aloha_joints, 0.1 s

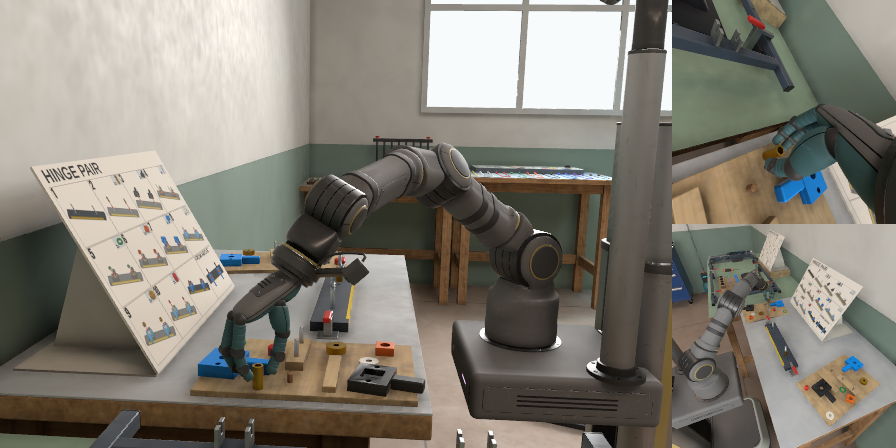R joints -26 48 44 61 -58 52 45, 474 453 34, 0 0 -100, 87 50 0, 18, tips 13 23 104, 20 53 106, 5 54 105. Torso joints 402. Base. Camera 336 1143 327, 7 -98 -17, -100 -7 2
[-0.458, 0.840, 0.775, 1.073, -1.005, 0.914, 0.788, 0.23, 0.013, 0.023, 0.104, 0.020, 0.053, 0.106, 0.005, 0.054, 0.105, 0.402, 0.000, 0.000, 0.000]

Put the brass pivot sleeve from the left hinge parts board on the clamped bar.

[-0.458, 0.841, 0.773, 1.076, -1.006, 0.911, 0.791, 0.12, 0.013, 0.027, 0.104, 0.020, 0.047, 0.106, 0.005, 0.049, 0.105, 0.402, 0.000, 0.000, 0.000]
